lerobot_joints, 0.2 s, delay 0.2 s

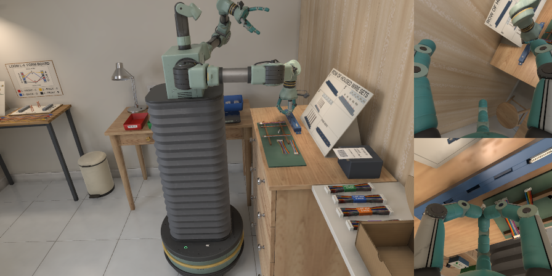R joints 89 9 -100 78 -116 98 5, 526 3 997, -5 0 -100, -84 -55 4, 3, tips 0 -11 133, 7 6 133, -6 5 133. L joints 103 65 -38 130 -119 109 -98, 408 248 1429, 77 -40 -49, -56 -79 -25, 142, tips 0 82 147, 71 -41 147, -71 -41 147. Torso joints 466. Base. Camera 228 -1411 1588, -9 89 -45, 99 5 -9
{"right_j1.pos": 89.3, "right_j2.pos": 8.8, "right_j3.pos": -99.7, "right_j4.pos": 77.7, "right_j5.pos": -115.7, "right_j6.pos": 97.5, "right_j7.pos": 5.4, "right_grip.pos": 2, "right_thumb_x.pos": 0.0, "right_thumb_y.pos": -10.5, "right_thumb_z.pos": 132.6, "right_index_x.pos": 7.3, "right_index_y.pos": 5.6, "right_index_z.pos": 133.1, "right_middle_x.pos": -6.4, "right_middle_y.pos": 5.5, "right_middle_z.pos": 133.1, "left_j1.pos": 103.4, "left_j2.pos": 65.1, "left_j3.pos": -37.5, "left_j4.pos": 130.1, "left_j5.pos": -118.6, "left_j6.pos": 108.7, "left_j7.pos": -98.2, "left_grip.pos": 100, "left_thumb_x.pos": 0.0, "left_thumb_y.pos": 82.0, "left_thumb_z.pos": 146.6, "left_index_x.pos": 71.1, "left_index_y.pos": -41.1, "left_index_z.pos": 146.5, "left_middle_x.pos": -71.1, "left_middle_y.pos": -41.0, "left_middle_z.pos": 146.5, "t1.pos": 466.0, "forward.pos": 0.0, "left.pos": 0.0, "turn_left.pos": 0.0}

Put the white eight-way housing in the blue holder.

{"right_j1.pos": 86.5, "right_j2.pos": -1.5, "right_j3.pos": -97.4, "right_j4.pos": 60.5, "right_j5.pos": -117.6, "right_j6.pos": 100.1, "right_j7.pos": 29.5, "right_grip.pos": 0, "right_thumb_x.pos": 0.0, "right_thumb_y.pos": -6.8, "right_thumb_z.pos": 130.8, "right_index_x.pos": 2.4, "right_index_y.pos": 1.5, "right_index_z.pos": 129.1, "right_middle_x.pos": -2.4, "right_middle_y.pos": 1.4, "right_middle_z.pos": 129.1, "left_j1.pos": 103.5, "left_j2.pos": 65.0, "left_j3.pos": -37.6, "left_j4.pos": 130.1, "left_j5.pos": -118.6, "left_j6.pos": 108.8, "left_j7.pos": -98.1, "left_grip.pos": 100, "left_thumb_x.pos": 0.0, "left_thumb_y.pos": 82.0, "left_thumb_z.pos": 146.6, "left_index_x.pos": 71.1, "left_index_y.pos": -41.1, "left_index_z.pos": 146.5, "left_middle_x.pos": -71.1, "left_middle_y.pos": -41.1, "left_middle_z.pos": 146.5, "t1.pos": 466.0, "forward.pos": 0.0, "left.pos": 0.0, "turn_left.pos": 0.0}
